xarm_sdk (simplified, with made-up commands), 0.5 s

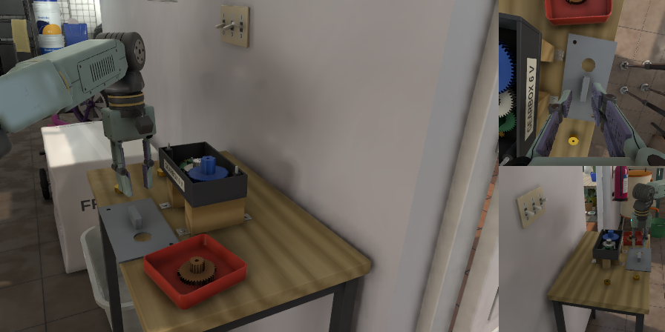R 596 -150 878, 0 -8 -100, -100 9 -1, 34. Camera 263 -825 1214, 63 67 -38, 74 -67 3
arm.set_servo_cartesian([596.1, -149.6, 877.6, -179.6, -4.8, -95.4])
arm.set_gripper_position(240)

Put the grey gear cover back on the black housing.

arm.set_servo_cartesian([589.9, -146.0, 836.6, -180.0, 0.2, -104.6])
